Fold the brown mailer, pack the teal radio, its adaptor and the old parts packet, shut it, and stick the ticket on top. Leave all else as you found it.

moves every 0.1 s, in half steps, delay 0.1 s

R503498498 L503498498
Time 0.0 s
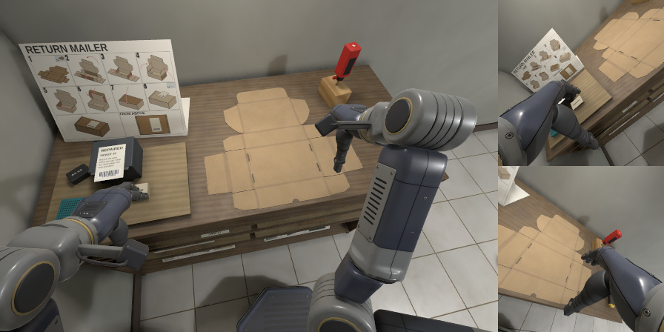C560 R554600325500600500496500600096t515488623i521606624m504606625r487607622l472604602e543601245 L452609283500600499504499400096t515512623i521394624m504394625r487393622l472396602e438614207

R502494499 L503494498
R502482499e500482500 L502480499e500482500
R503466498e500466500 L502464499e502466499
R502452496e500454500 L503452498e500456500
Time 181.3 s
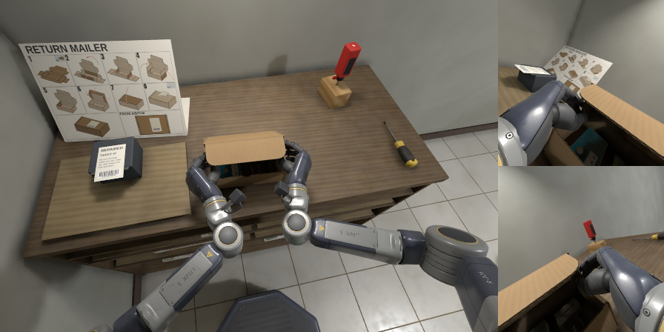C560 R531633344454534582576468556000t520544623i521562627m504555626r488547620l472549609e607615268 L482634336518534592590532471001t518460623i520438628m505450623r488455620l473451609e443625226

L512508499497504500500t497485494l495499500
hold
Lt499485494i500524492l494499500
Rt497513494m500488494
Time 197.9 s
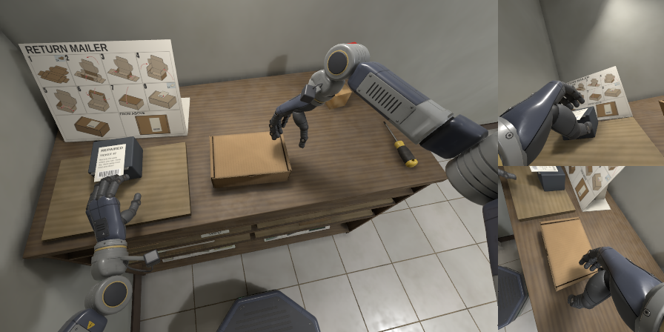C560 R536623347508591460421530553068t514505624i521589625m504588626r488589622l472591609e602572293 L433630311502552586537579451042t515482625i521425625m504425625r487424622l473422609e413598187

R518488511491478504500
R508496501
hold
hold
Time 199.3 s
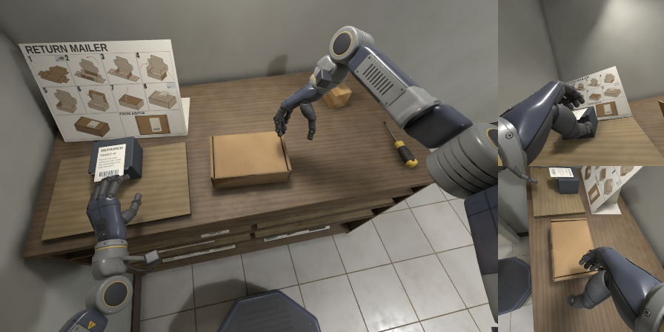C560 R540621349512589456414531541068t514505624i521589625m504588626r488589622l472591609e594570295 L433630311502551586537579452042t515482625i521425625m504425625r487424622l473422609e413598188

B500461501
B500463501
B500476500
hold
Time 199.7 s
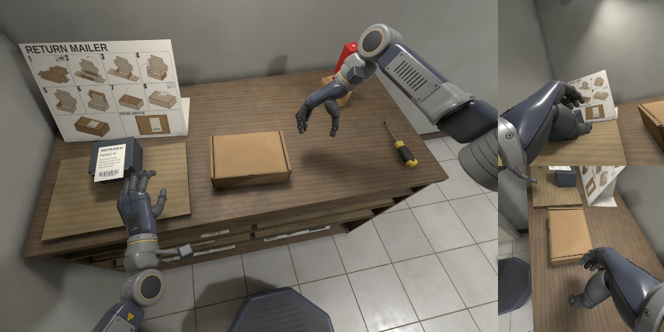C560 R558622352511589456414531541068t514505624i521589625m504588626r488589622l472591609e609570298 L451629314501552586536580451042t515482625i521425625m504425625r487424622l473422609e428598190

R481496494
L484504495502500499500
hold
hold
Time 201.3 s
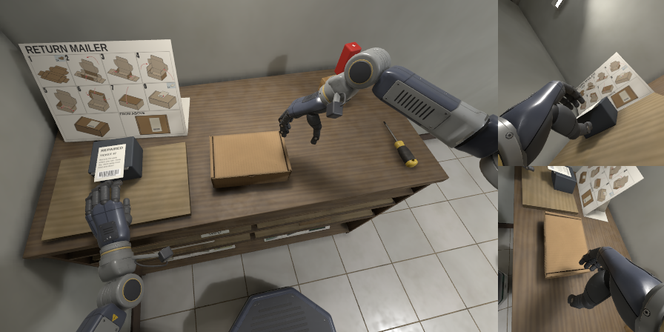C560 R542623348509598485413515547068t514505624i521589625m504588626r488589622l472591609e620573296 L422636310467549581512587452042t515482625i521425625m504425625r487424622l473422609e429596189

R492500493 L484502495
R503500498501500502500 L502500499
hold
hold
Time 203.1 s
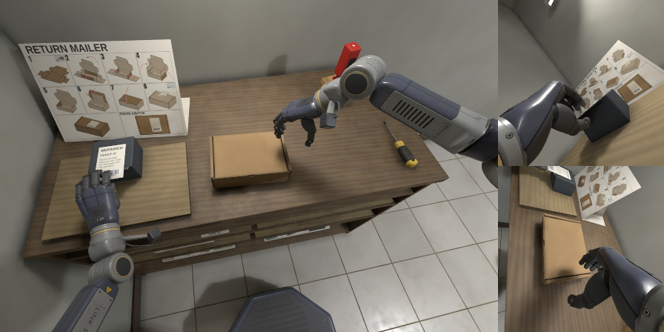C560 R539624347508599490413512548068t514505624i521589625m504588626r488589622l472591609e621573295 L412638321462547580508587452022t515471625i521434625m504435625r487434622l473433609e428597201

L502496499t499495500i500506500m500505500r500505500l500504500
Lt499495500i500506500m500505500r500505500l500504500
Lt500495500i500506500m500505500r500505500l500504500
Lt500495500i500506500m500505500r500506500l500504500
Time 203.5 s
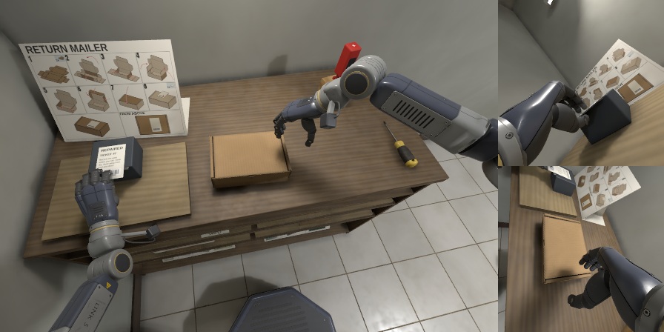C560 R539624347508599490413512548068t514505624i521589625m504588626r488589622l472591609e621573295 L412637322462547580508587452008t515465625i521442626m504442625r487442622l473439609e428597202

Lt500495500i500506500m500505500r500506500l500504500
Lt500495500i500501499m500505500r500505500l500504500
Lt501493498i500505498m500501499r500505500l500507500
Lt502483493i499511496m500502498
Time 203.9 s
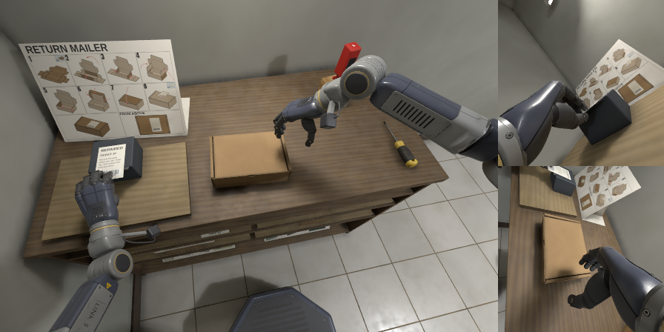C560 R539624347508599490413512548068t514505624i521589625m504588626r488589622l472591609e621573295 L412637322462547580508587452000t515461625i521445626m504447626r487448622l472445609e428597202

Lt503474487i499516493m501506496
Lt503474487i498518492m501507496r501505498
Lt503476488
hold
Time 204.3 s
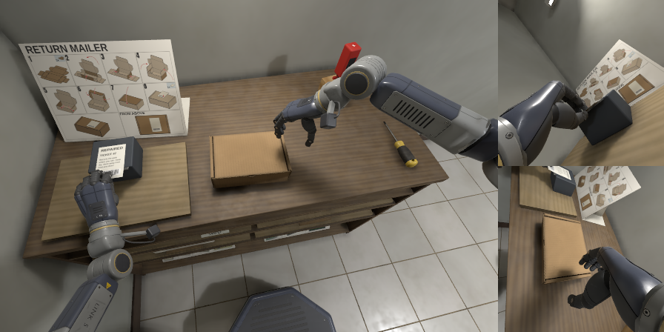C560 R539624347508599490413512548068t514505624i521589625m504588626r488589622l472591609e621573295 L412637322462547580508588453000t515458624i520446626m504446625r487450622l473450609e428597202

Lm500507496
Lr501504498
L502498499
L503480500
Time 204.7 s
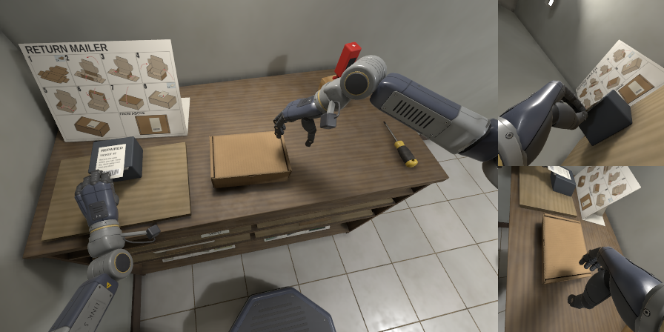C560 R539624347508599490413512548068t514505624i521589625m504588626r488589622l472591609e621573295 L412637322462546580507588453000t515458624i516447625m504447624r487451622l473450609e428597202

L501456504
L501440504t502477489m501505498r501504498
L501434504e488472494
L501430504e488470494
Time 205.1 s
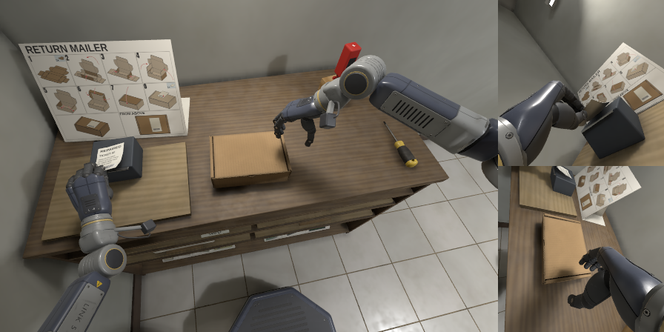C560 R539624347508599490413512548068t514505624i521589625m504588626r488589622l472591609e621573295 L411626324462547579508587452000t515457623i517447625m504448624r488455620l473450609e426592199

L502426506e489470495
L509430506501500502500e491474494
L521438505503500500500e493480500
L546458506506502501500t501479489i503517492
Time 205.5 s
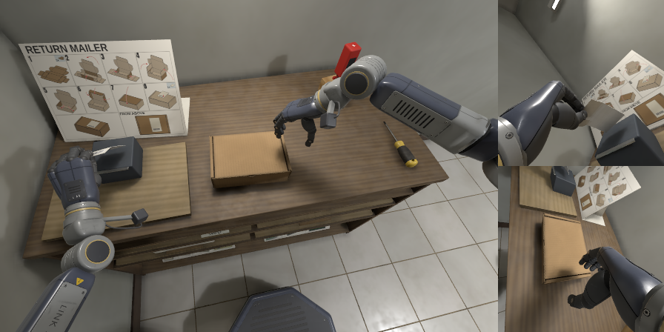C560 R539624347508599490413512548068t514505624i521589625m504588626r488589622l472591609e621573295 L413613325462547580508588452000t515457623i517447625m504448624r488455620l473450609e424587198

L573478508508502501500
L594494510508502501500e510534527
L603502512508502501500t500479490i501515493e513538535
L608506512508504501500e518542541
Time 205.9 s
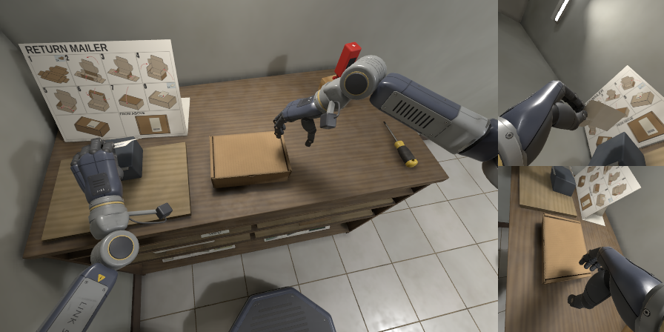C560 R539624347508599490413512548068t514505624i521589625m504588626r488589622l472591609e621573295 L429609327463542582507590457000t516457623i520447625m505447624r488455620l473450609e425590200

L608508512507504502500t499479491i499514494e523544545
L607508511507502502500i497511495m500508495e527546550
L607506511506502501500e529544553
L607506511506502501500t501480490i498513494m500509495e536544556
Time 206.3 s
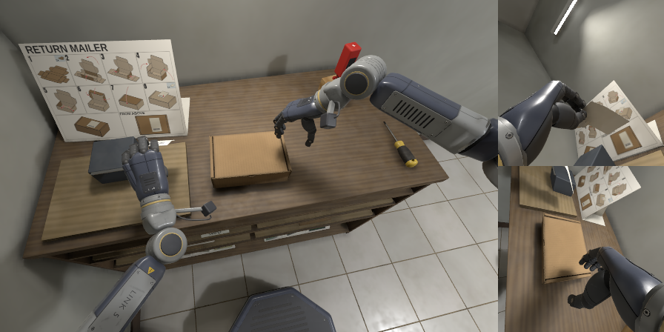C560 R539624347508599490413512548068t514505624i521589625m504588626r488589622l472591609e621573295 L455611331464537585505592462000t514456623i522447625m504445625r488455620l473450609e431602212

L605506512506502501500e540544558
L607508511506502501500e546542560
L607508511506502501500e552540561
L605506512506502501500e556536560
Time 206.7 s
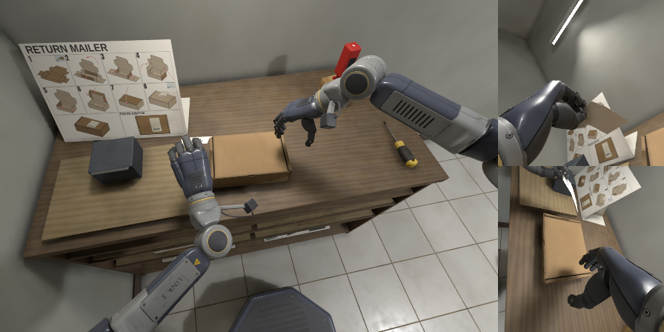C560 R540624347508599490413512548068t514505624i521589625m504588626r488589622l472591609e621573295 L476612333465534587504594465000t514456623i523448625m504445625r488455620l473450609e438609222

L605508512506504501500e561532560
L607508511508504501500e565528559
L601512510510502503500t502480491m501510495e569522556
L581532510511502502500e563518546
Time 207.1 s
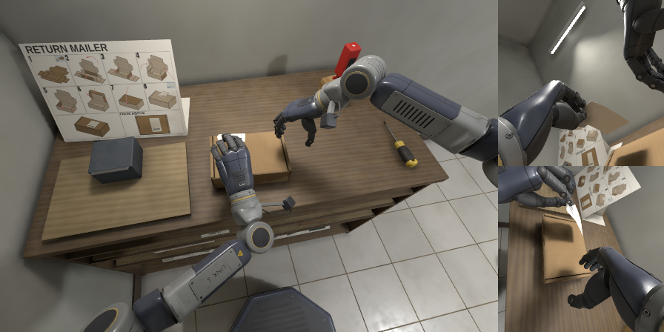C560 R540624347508599490413512548068t514505624i521589625m504588626r488589622l472591609e621573295 L502615337466529590502595470000t514456623i523448625m504446625r488455620l473450609e455618237

L556546509511502502500
L530534503
L507510500503502500500
hold
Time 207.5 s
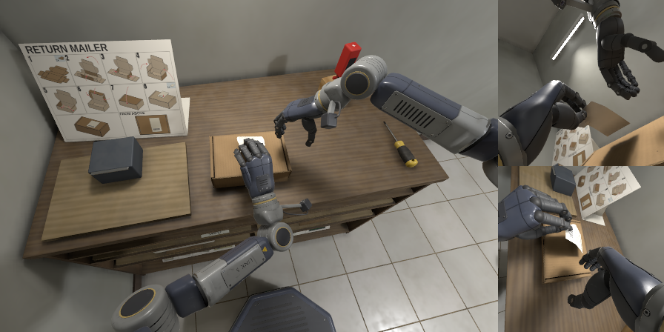C560 R540624347508599490413512548068t514505624i521589625m504588626r488589622l472591609e621573295 L510621338466523591501597475000t515456623i523448625m504446625r488455620l473450609e462620241

L498498497
hold
Lt503480491
L499500498
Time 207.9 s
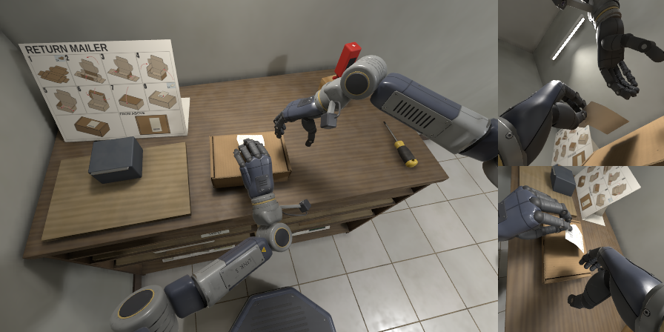C560 R540624347508599490413512548068t514505624i521589625m504588626r488589622l472591609e621573295 L509621338467523592501597476000t515456623i523448625m504446625r488455620l473450609e462620241

hold
hold
hold
L503508508496486495500i496514494m501510495
L506522515495476494500
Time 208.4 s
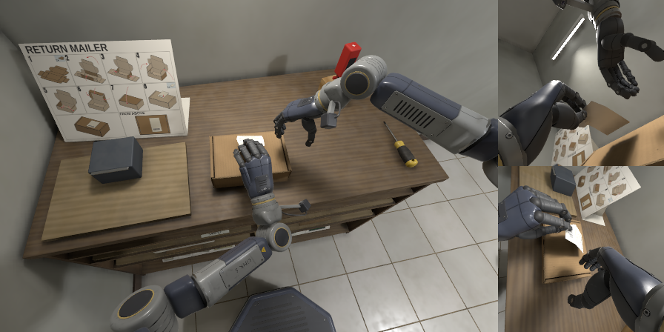C560 R540624347508599490413512548068t514505624i521589625m504588626r488589622l472591609e621573295 L509621339466524591502597475000t515456623i523448625m504446625r488455620l473450609e464621242

L508536507496482495500
R496498501500498500500 L504542495t504481491i500516493
R470500502500488500500 L501540487494498499500
R442502505500480500500 L501532484490500500500
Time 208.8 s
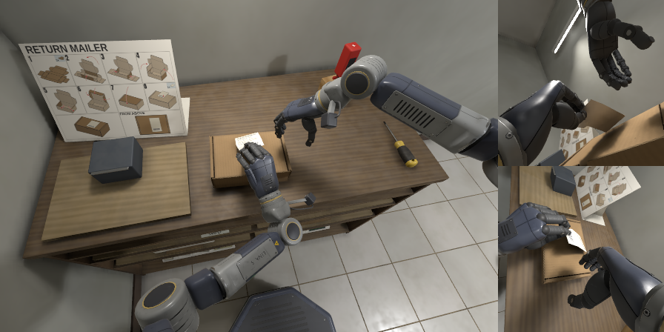C560 R539624348508599490412512546068t514505624i521589625m504588626r488589622l472591609e618573296 L510630340457527586507596473000t515457623i519447625m504447624r488455620l473450609e471623243

R429504508502476499500 L499520488482500499500
R427502509502474499500 L500510493472500496500
R430502509500474500500 L499504496466500495500
R434508508500476500500 L500502497468500496500e490498497
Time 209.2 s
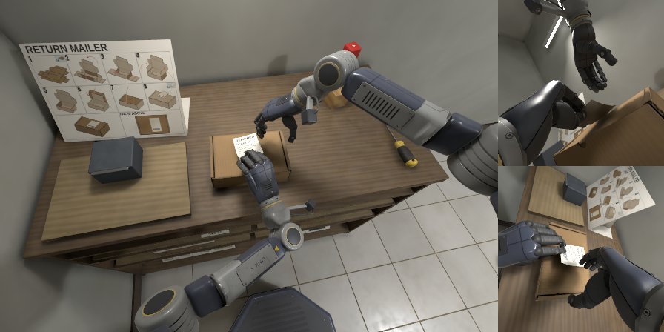C560 R526625350510599491406512531068t514505624i521589625m504588626r488589622l472591609e605574298 L510634338457539581509591460000t515457623i519447625m504447624r488455620l473450609e470624241

R461540501500484500500 L500500497482500499500
R488568497e477526492
R503562498
R503536498 L502498499500500500500
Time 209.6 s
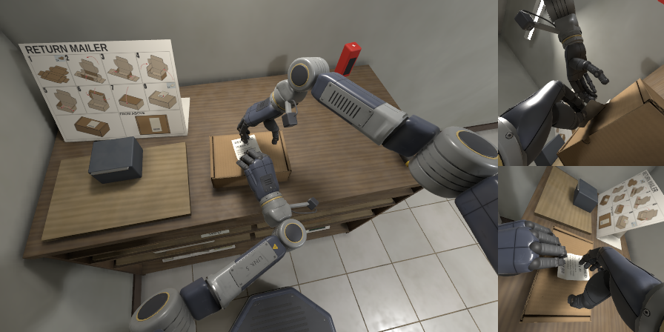C560 R516633351511599492403513519068t514505624i521589625m504588626r488589622l472591609e591576298 L510635337458552575510584447000t515457623i519447625m504447624r488455620l473450609e469624240

R502524496
R501522494
R502518496m500502500
R505516496500500497500
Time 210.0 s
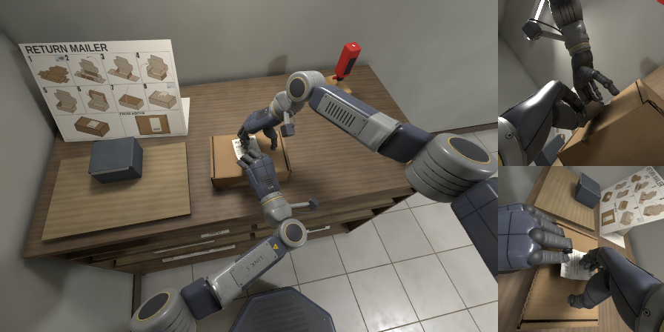C560 R516639351510599492403511520067t514505624i521588625m504586625r488589622l472591609e591579297 L510635337458552575510584447000t515457623i519447625m504447624r488455620l473450609e469624240

hold
Rm500504500
Ri499501501 Lt502485494i500512495m500507496
Rm500503501 Lt501495498i500504499m500502499
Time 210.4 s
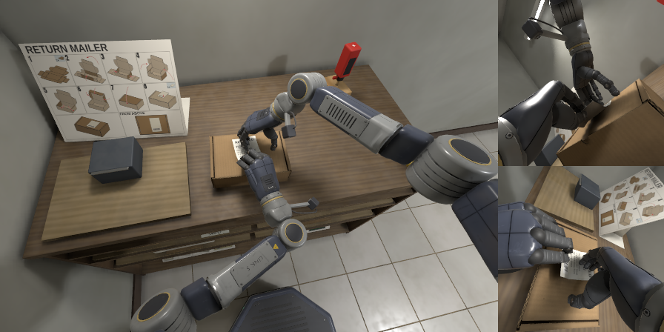C560 R516639351509599493402510520067t514505624i522588625m504588625r488589622l472591609e592580297 L510636337458552575510584447000t515457623i519448625m504447624r488455620l473450609e469624240

Lt500501500i500499500m500499500r500499500l500499500
Rm500499500 Lt500502500i500497500m500498500r500498500l500497500
Lt500502500i500496500m500497500r500496500l500496500
Lt500503499i500495500m500496500r500495500l500495500
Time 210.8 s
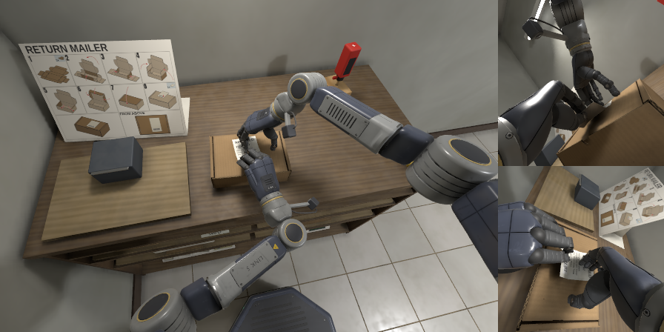C560 R516639351509599493402510520068t514505624i521588626m504590625r488589622l472591609e592580297 L510635337458552575510584447000t516461624i519446625m504445625r488453620l473448609e469624240

Ri499502500 Lt499506500i500493500m500494500r500491500l500491500
Rm500499501 Lt499506500i501495500r500491501l500491500
Ri499503499 Lt499505500r499490502
L500500497t499504500i501499500m500499501
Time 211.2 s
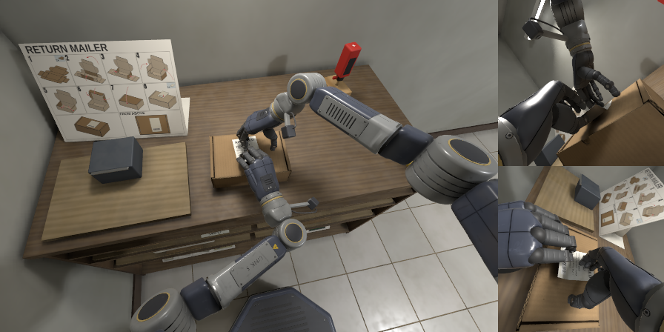C560 R516639351509599493402510520068t514505624i521588626m504590625r488589622l472591609e592580297 L510635337458552575510584447013t516467624i520439625m504440624r488445620l473439609e469624240

Rm500498501
Ri501500500
Ri501499500m500499502 L500500497t499500501l500499500
L507498485
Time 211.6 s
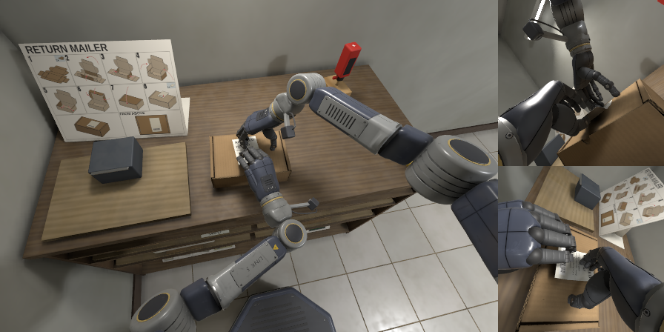C560 R516639351509599494402510520069t514505624i521590625m504589624r488589622l472591609e592580297 L510635337458552575511584447018t515471624i521438625m504439625r487438622l473436609e469625240

Ri500499500 L513498473t499499501
Ri500499501m499500502 L518496467t498498500
L523496463t498498499
Rm497506502 L523494461t497498499
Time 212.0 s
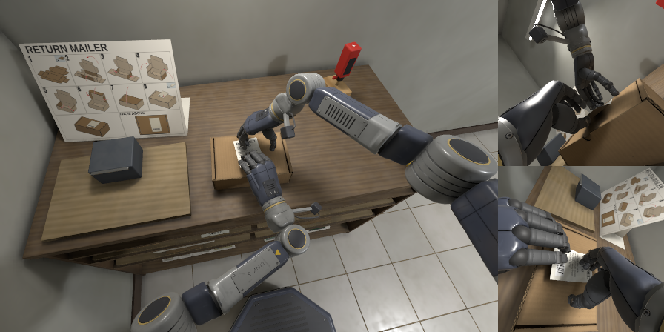C560 R516639350509599493402510519065t514505624i521589625m506583625r488589622l472591609e592580297 L512635333458552575511584447017t516470625i521438625m504439625r487438622l473436609e469626238

R507512500m497509502 L523494456e503504488
Rm498509502 L506486444t500499500
Rm498509502 L489478431497500500500
Rm498510502 L458474446495502496500t501500500e451498454
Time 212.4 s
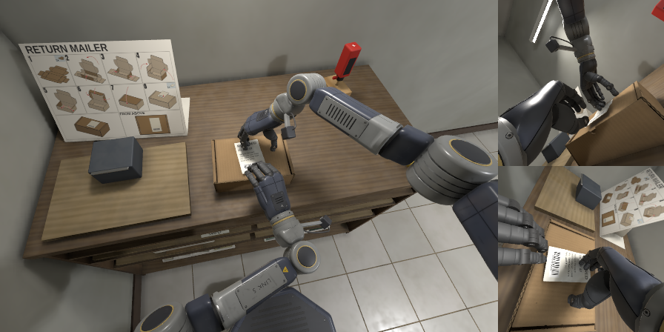C560 R516639350509599493402510519065t514505624i521588626m504584625r488589622l472591609e591580297 L515633321459552575510584447015t514468624i521438625m504439625r487438622l473436609e468628231

Rm498511502 L429472470494504495500t501500500e426478463
Rm498512502 L409474487492504496500e410462465
Rm498513502 L401474493491506494500
Rm498514501 L400474496491506494500
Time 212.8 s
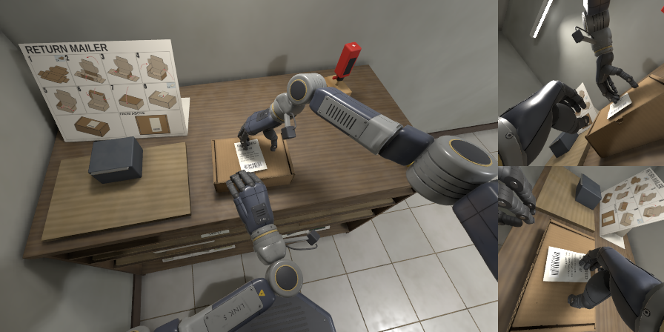C560 R516639350509599493402510519066t514505624i521588626m504584625r488589622l472591609e591580297 L502628315462556573511582443015t515468625i521438625m504439625r487438622l473436609e455624225

Rm498515501 L400474496489504495500
L400474496489504495500
Rm498515501 L399474494491506494500e431422439
Rm498515501 L399474494491506494500e438416436
